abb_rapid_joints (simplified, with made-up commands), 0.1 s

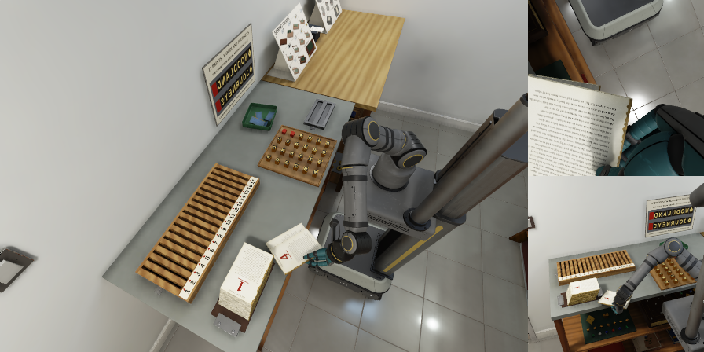R joints -34 53 60 101 99 -61 112, 247 445 34, 83 28 -48, -48 -8 -88, 1, tips 13 32 104, 17 45 105, 4 45 105. Torso joints 573. Base. Camera 236 743 887, 28 -52 -81, -90 -43 -4
MoveAbsJ [-33.7,52.6,59.5,100.9,98.9,-61.4,112.1], v10, fine, tool0;
g_MoveTo 0.7;
Set_thumb [13.2,31.6,103.9];
Set_index [17.5,45.2,105.4];
Set_middle [3.8,44.7,105.2];
Set_torso [573.0];
Set_base [0.0,0.0,0.0];

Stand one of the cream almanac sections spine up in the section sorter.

MoveAbsJ [-24.9,47.3,66.3,101.5,104.1,-58.1,117.5], v400, fine, tool0;
g_MoveTo 0.0;
Set_thumb [13.9,43.3,99.8];
Set_index [16.7,36.5,101.7];
Set_middle [3.7,39.8,103.2];
Set_base [0.1,0.1,0.0];
